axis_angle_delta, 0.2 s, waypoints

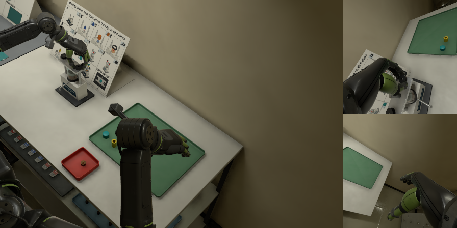R 419 -323 1228, 0 0 -100, 100 0 0, 96, tips 15 -12 123, 21 106 124, 4 106 125, -13 107 122, -28 104 102. L 557 360 999, 0 0 -100, -82 57 1, 17, tips 21 -31 124, 24 -65 126, 6 -61 125, -10 -41 58, -22 -40 53. Base. Camera 9 -709 2017, 50 46 -74, 75 -65 11

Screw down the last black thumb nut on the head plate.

right position: 0.0 0.0 0.0; rotation: 0.99 0.11 -0.09 0.1
left position: -0.1 -0.3 0.0; rotation: -0.02 -0.01 -1.00 21.5; gripper: 0.2; thumb: -0.9 -1.3 -0.4; index: -0.2 0.9 -0.2; middle: 0.1 0.5 -0.2; ring: 0.0 -0.1 -0.2; little: 0.0 -0.1 -0.2
base: 0.0 0.0 0.0
